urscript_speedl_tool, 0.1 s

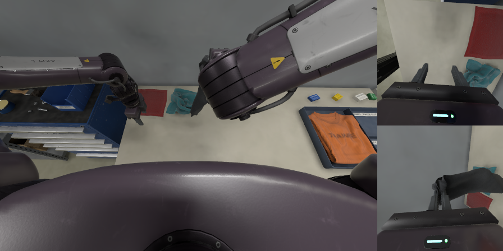R 77 278 366, -1 41 91, 1 91 -41, 7. L -233 547 323, 0 100 0, 5 0 100, 60. Base. Head 0 63. Camera 814, 0 89 45, 100 0 0

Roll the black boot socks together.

speedl(in_tool([0.005, -0.002, -0.004, 0.06, 0.00, 0.01]), a=5) # right
rq_move(254) # right
speedl(in_tool([0.000, 0.000, 0.000, 0.00, 0.00, 0.00]), a=5) # left
rq_move(117) # left
set_base([0.000, 0.000, 0.00])
set_head([0.00, 0.00])
